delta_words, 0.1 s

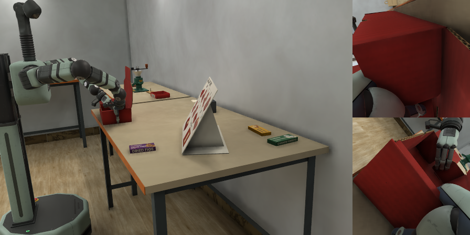R -363 452 1785, -2 100 7, -29 -7 95, 11, tips 14 24 105, 17 47 106, 3 48 104, -10 47 103. L -417 440 2019, 71 69 14, -25 6 97, 0, tips 13 -34 104, 18 -44 106, 4 -44 104, -10 -44 102. Base. Camera 470, -1 25 97, 100 5 0

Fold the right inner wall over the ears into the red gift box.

R left 1 up 7 near 1 tipnear 4 tipright 1 open 3t500496500i500501499m500503500r500502499 L right 1 down 9 away 4 tipright 1t503475488i498516492m500505498r500502499 B500500500
